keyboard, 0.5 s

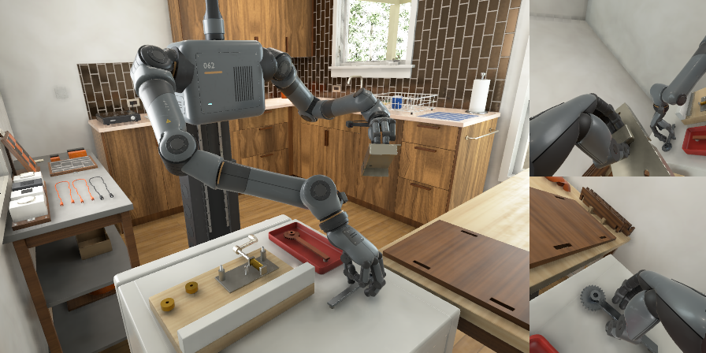R 194 465 589, 2 100 0, 69 -2 -73, 30, tips 17 24 123, 26 70 124, 6 70 125, -13 40 67. L 313 247 874, -12 73 -67, 12 68 72, 24, tips 17 -24 123, 25 -65 124, 6 -65 125, -14 -43 57. Camera 482, -1 33 94, 100 4 0

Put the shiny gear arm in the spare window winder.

R> a2 r1 w4 e2 x5 thumb 0 3 0 index 0 -2 0 middle 0 -5 -1 L> x15
